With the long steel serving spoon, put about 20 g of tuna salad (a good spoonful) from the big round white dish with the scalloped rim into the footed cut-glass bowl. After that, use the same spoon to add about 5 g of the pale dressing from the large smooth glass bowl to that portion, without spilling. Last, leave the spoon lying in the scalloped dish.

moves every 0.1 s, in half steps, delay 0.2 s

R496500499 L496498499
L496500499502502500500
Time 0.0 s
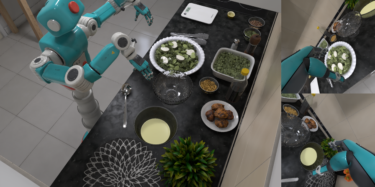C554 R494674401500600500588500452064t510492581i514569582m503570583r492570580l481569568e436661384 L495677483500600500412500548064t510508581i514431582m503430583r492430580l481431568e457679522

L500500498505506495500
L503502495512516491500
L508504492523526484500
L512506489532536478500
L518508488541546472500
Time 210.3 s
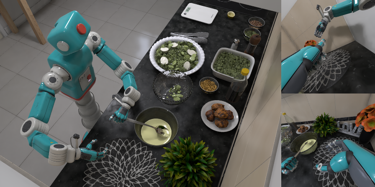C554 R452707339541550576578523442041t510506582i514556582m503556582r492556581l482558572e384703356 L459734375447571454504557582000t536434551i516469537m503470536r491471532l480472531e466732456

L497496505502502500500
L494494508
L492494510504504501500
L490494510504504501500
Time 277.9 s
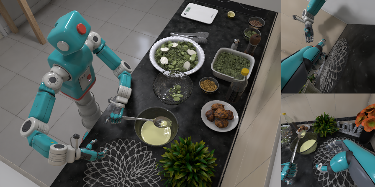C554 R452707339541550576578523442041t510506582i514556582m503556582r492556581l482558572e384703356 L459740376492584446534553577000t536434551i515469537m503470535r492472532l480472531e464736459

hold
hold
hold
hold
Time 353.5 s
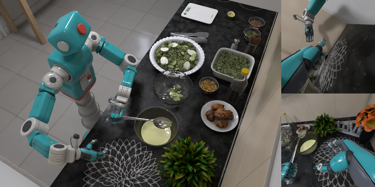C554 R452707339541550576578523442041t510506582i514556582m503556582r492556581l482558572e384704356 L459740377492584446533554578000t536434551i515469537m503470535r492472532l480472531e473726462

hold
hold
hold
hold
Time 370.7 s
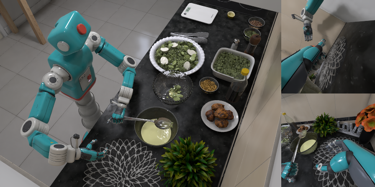C554 R452707339541550576578523442041t510506582i514556582m503556582r492556581l482558572e384704356 L460742377493584446535553577000t536434551i515469537m503470535r492472532l480472531e471730462

hold
hold
hold
hold
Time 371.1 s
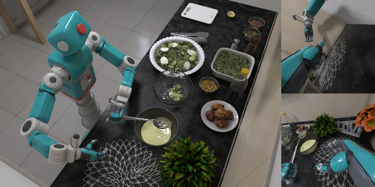C554 R452707339541550576578523442041t510506582i514556582m503556582r492556581l482558572e384704356 L459741377492584446534553577000t536434551i515469537m503470535r492472532l480472531e471730462

hold
hold
hold
hold
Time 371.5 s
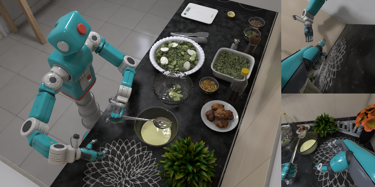C554 R452707339541550576578523442041t510506582i514556582m503556582r492556581l482558572e384704356 L459741377492584446534553577000t536434551i515469537m503470535r492472532l480472531e471730462

hold
hold
hold
hold
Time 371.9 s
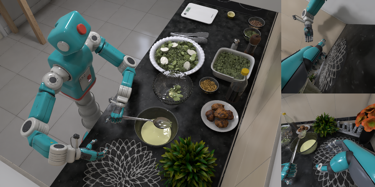C554 R452707339541550576578523442041t510506582i514556582m503556582r492556581l482558572e384704356 L459741377492584446534553577000t536434551i515469537m503470535r492472532l480472531e471730462

hold
hold
hold
hold
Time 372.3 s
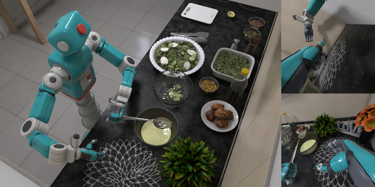C554 R452707339541550576578523442041t510506582i514556582m503556582r492556581l482558572e384704356 L459741377492584446534553577000t536434551i515469537m503470535r492472532l480472531e471730462

hold
hold
hold
hold
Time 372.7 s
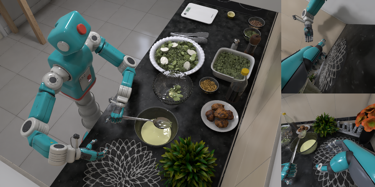C554 R452707339541550576578523442041t510506582i514556582m503556582r492556581l482558572e384704356 L459741377492584446534553577000t536434551i515469537m503470535r492472532l480472531e471730462

hold
hold
hold
hold
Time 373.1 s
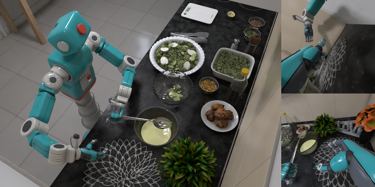C554 R452707339541550576578523442041t510506582i514556582m503556582r492556581l482558572e384704356 L459741377492584446534553577000t536434551i515469537m503470535r492472532l480472531e471730462

hold
hold
hold
hold
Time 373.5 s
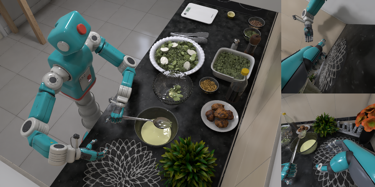C554 R452707339541550576578523442041t510506582i514556582m503556582r492556581l482558572e384704356 L459741377492584446534553577000t536434551i515469537m503470535r492472532l480472531e471730462

hold
hold
hold
hold
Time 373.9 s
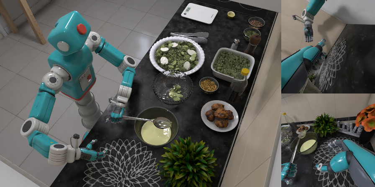C554 R452707339541550576578523442041t510506582i514556582m503556582r492556581l482558572e384704356 L459741377492584446534553577000t536434551i515469537m503470535r492472532l480472531e471730462

hold
hold
hold
hold
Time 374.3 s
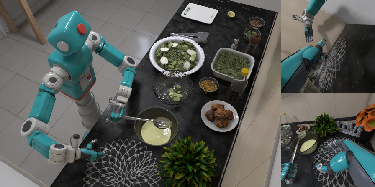C554 R452707339541550576578523442041t510506582i514556582m503556582r492556581l482558572e384704356 L459741377492584446534553577000t536434551i515469537m503470535r492472532l480472531e471730462

hold
hold
hold
hold
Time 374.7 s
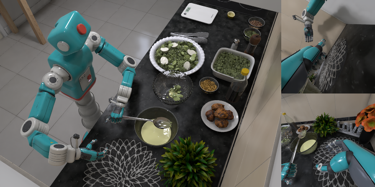C554 R452707339541550576578523442041t510506582i514556582m503556582r492556581l482558572e384704356 L459741377492584446534553577000t536434551i515469537m503470535r492472532l480472531e471730462

hold
hold
hold
hold
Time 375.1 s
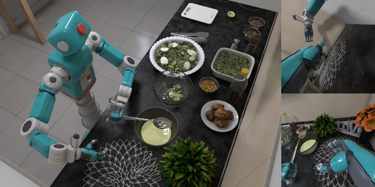C554 R452707339541550576578523442041t510506582i514556582m503556582r492556581l482558572e384704356 L459741377492584446534553577000t536434551i515469537m503470535r492472532l480472531e471730462

hold
hold
hold
hold
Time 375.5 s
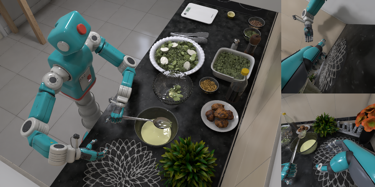C554 R452707339541550576578523442041t510506582i514556582m503556582r492556581l482558572e384704356 L459741377492584446534553577000t536434551i515469537m503470535r492472532l480472531e471730462

hold
hold
hold
hold
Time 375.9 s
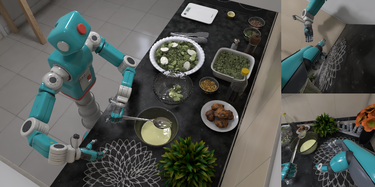C554 R452707339541550576578523442041t510506582i514556582m503556582r492556581l482558572e384704356 L459741377492584446534553577000t536434551i515469537m503470535r492472532l480472531e471730462

hold
hold
hold
hold
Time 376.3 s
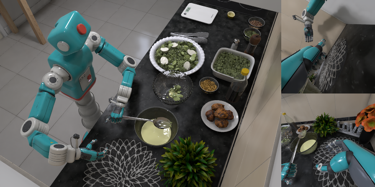C554 R452707339541550576578523442041t510506582i514556582m503556582r492556581l482558572e384704356 L459741377492584446534553577000t536434551i515469537m503470535r492472532l480472531e471730462

hold
hold
hold
hold
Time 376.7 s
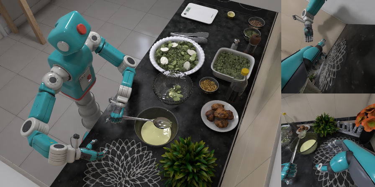C554 R452707339541550576578523442041t510506582i514556582m503556582r492556581l482558572e384704356 L459741377492584446534553577000t536434551i515469537m503470535r492472532l480472531e471730462

hold
L489472507503500524500
L481450508509500549500
L487448505510500561500
